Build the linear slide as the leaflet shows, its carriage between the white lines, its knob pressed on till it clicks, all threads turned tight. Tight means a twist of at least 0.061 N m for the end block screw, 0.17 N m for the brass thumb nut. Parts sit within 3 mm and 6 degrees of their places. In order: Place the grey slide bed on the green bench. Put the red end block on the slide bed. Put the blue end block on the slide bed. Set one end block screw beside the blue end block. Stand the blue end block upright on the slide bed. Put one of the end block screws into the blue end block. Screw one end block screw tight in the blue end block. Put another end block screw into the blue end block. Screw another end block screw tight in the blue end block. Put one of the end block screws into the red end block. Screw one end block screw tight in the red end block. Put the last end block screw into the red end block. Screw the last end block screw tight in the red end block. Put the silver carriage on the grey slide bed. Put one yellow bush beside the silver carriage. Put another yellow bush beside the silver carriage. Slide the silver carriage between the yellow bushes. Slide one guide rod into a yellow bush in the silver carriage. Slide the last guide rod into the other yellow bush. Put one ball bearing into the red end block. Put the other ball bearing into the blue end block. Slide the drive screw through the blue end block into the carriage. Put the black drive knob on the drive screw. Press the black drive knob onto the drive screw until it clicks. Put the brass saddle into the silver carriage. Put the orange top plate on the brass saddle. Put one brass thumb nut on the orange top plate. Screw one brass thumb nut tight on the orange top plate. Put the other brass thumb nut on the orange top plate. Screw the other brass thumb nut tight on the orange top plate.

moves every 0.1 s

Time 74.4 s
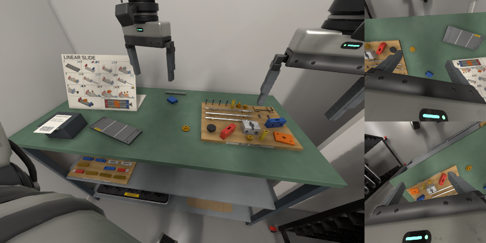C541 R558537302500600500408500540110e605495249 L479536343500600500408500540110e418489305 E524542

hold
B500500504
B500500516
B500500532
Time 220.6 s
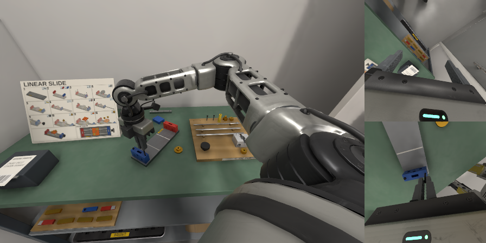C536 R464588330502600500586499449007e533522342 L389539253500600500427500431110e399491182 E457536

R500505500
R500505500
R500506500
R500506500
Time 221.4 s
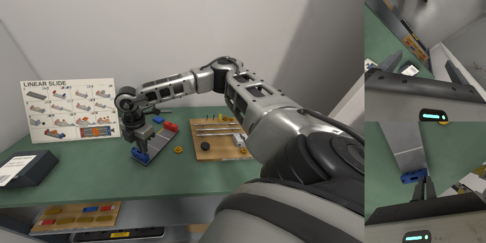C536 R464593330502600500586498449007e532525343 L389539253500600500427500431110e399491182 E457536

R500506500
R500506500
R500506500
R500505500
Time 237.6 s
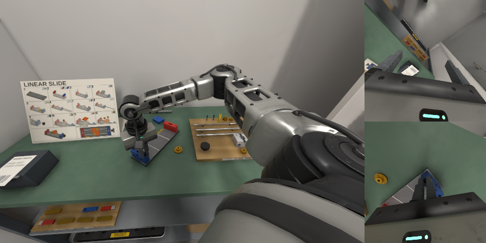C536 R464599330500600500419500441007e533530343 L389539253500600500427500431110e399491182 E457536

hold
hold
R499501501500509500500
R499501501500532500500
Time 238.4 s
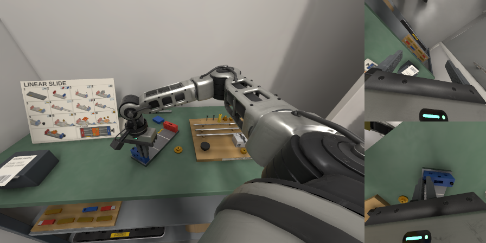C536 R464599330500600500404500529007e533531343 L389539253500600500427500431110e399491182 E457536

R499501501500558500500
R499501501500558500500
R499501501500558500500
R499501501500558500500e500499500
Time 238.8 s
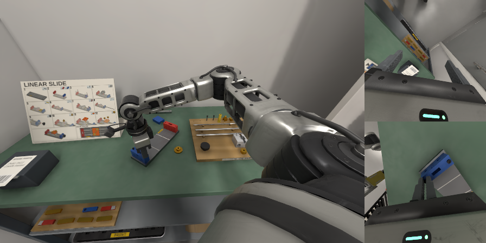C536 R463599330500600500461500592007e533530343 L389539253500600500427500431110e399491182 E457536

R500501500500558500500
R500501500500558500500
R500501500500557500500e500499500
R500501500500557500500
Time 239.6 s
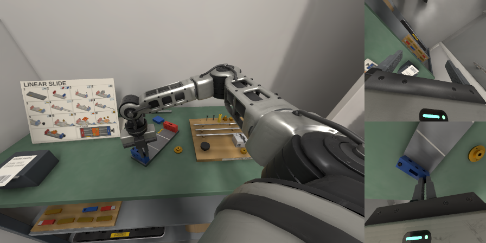C536 R464599330500600500597500523007e533530343 L389539253500600500427500431110e399491182 E457536

R499501500500557500500e500499500
R499501500500558500500
R499501500500558500500
R499501500500557500500e500498500
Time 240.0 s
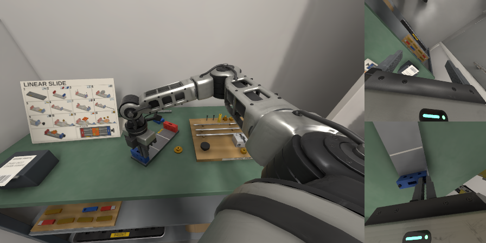C536 R464599330500600500581500441007e533529343 L389539253500600500427500431110e399491182 E457536

R499501500500548500500
R499501500500527500500
hold
hold
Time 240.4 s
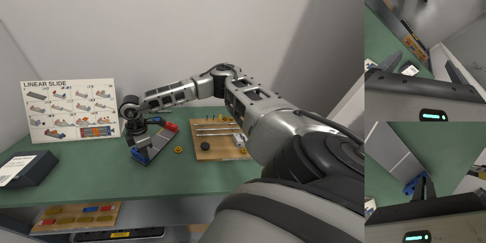C536 R464599330500600500556500417007e533529343 L389539253500600500427500431110e399491182 E457536

R500500500500500500500
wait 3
R500500500500500500510
R500500500500500500508
hold
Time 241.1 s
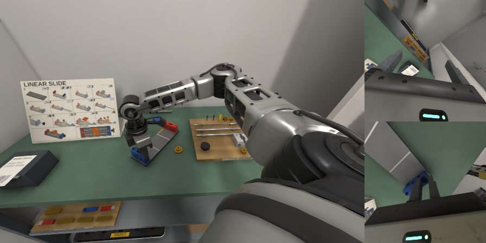C536 R464599330500600500555500417015e533529343 L389539253500600500427500431110e399491182 E457536

R499500500500484500500
R499501500500461500500
R499501500500447500500
R500501500500443500500
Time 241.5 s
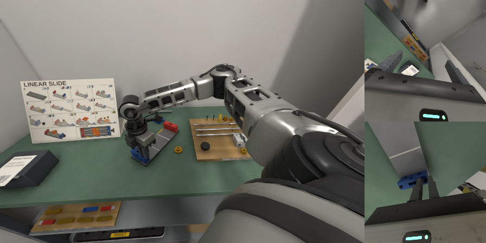C536 R463599330500600500588500452015e533530343 L389539253500600500427500431110e399491182 E457536

R500501500500442500500e500499500
R500501500500442500500
R500501500500443500500
R500501500500443500500
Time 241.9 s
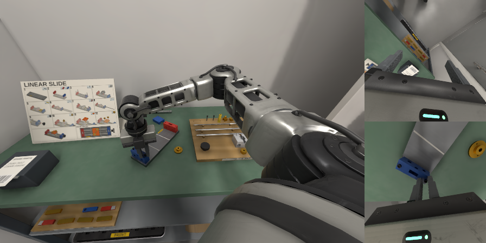C536 R463599330500600500593500536015e533530343 L389539253500600500427500431110e399491182 E457536

R500501500500442500500
R500501500500442500500e501497500
R500501500500443500500
R500501500500443500500
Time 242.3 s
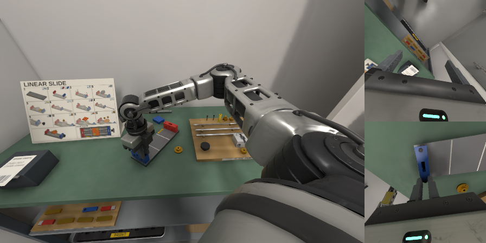C536 R463599330500600500533500595015e533529343 L389539253500600500427500431110e399491182 E457536

R500501500500442500500
R500501501500442500500
R500501501500443500500
R500501501500443500500e501497500
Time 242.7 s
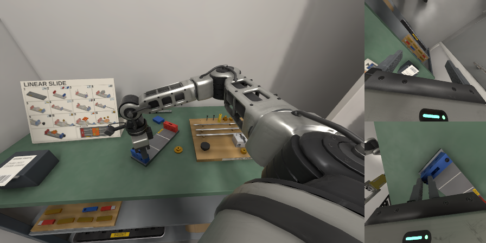C536 R463599330500600500449500586015e533530343 L389539253500600500427500431110e399491182 E457536

R501501500500442500500
R501501500500442500500
R500501500500443500500
R499501500500443500500
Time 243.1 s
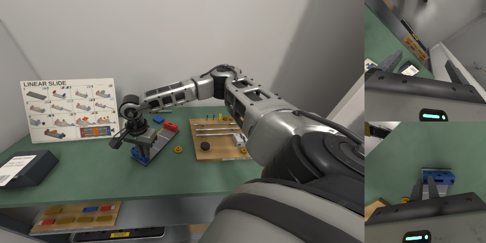C536 R464599330500600500401500517015e533530343 L389539253500600500427500431110e399491182 E457536

R499501501500442500500
R500501501500442500485e500499500
R500501501500458500500
R500501500500481500500
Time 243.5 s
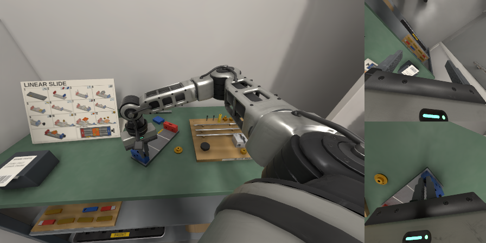C536 R463599330500600500418500442007e533531343 L389540253500600500427500432110e399491182 E457536

hold
hold
R500501500500516500500
R499501500500539500500
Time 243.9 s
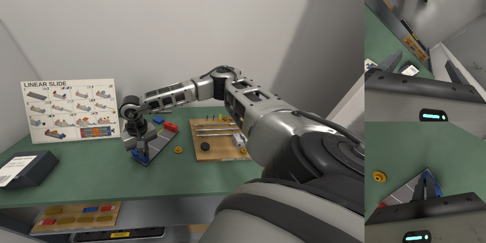C536 R464599330500600500416500446007e533531343 L389540253500600500427500431110e399491182 E457536

R499501500500553500500
R499501500500558500500e500499500
R499501500500558500500
R499501500500558500500
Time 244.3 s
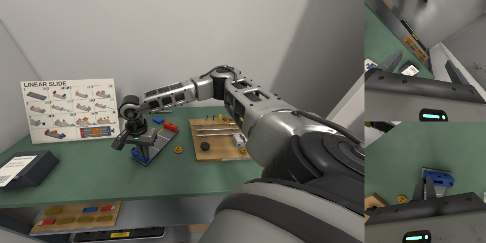C536 R464599330500600500403500525007e533530343 L389539253500600500427500431110e399491182 E457536

R499501500500558500500e500499500
R499501500500558500500
R499501500500558500500
R499501500500558500500e500499500
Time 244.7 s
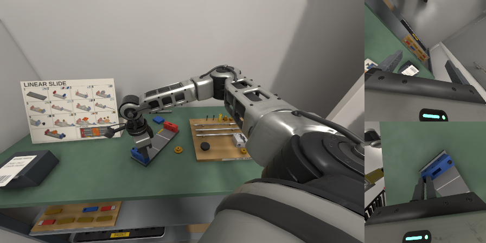C536 R464599330500600500457500590007e533530343 L389539253500600500427500431110e399491182 E457536

R499501500500558500500
R499501500500558500500
R499501500500558500500
R499501500500558500500e500499500
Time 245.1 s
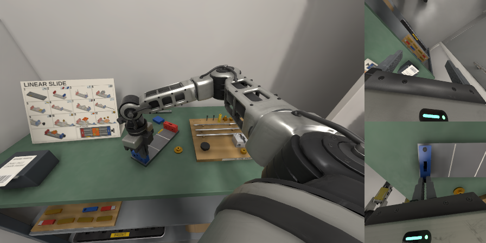C536 R464599330500600500541500591007e533530343 L389539253500600500427500431110e399491182 E457536

R499501500500558500500
R499501500500558500500
R499501500500558500500e500499500
R499501500500558500500
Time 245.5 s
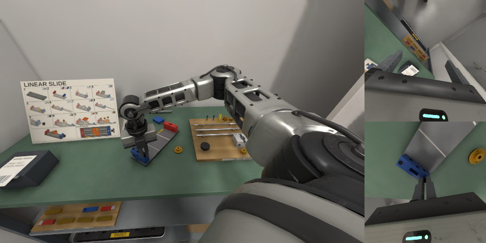C536 R464599330500600500596500528007e533530343 L389539253500600500427500431110e399491182 E457536

R499501500500558500500
R499501500500558500500e500499500
R499501500500558500500
R499501500500557500500
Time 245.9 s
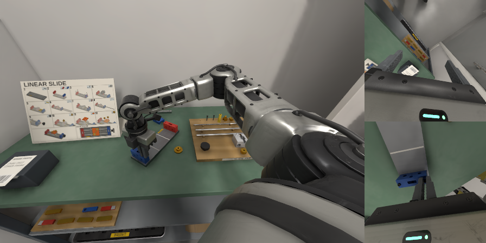C536 R464599330500600500583500444007e533529343 L389539253500600500427500431110e399491182 E457536

R499501500500543500500
R499501500500520500500
hold
hold
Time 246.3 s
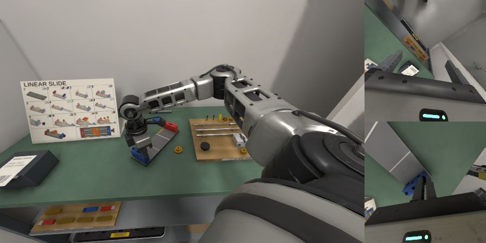C536 R464599330500600500556500417007e533530343 L389539253500600500427500431110e399491182 E457536

R500500500
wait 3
R500500500500500500510
R500500500500500500508
hold
